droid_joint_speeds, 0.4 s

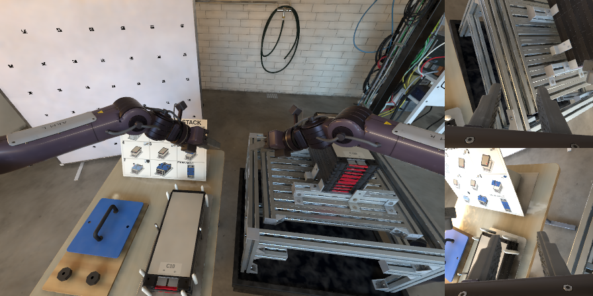R joints 96 48 -103 96 -34 7 -53, 626 -76 289, 43 60 -68, 38 -80 -46, 41. L joints 90 49 -95 94 -38 7 -56, 627 85 287, 42 -61 -67, -38 -79 48, 41. Torso joints 739. Base. Camera 140 9 722, 74 6 -67, 8 -100 0

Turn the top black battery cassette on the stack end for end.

[0.00, 0.00, 0.00, 0.00, 0.00, 0.00, 0.00, 0.62, 0.00, 0.00, 0.00, 0.00, 0.00, 0.00, 0.00, 0.63, 0.000, 0.075, -0.297, -0.018]
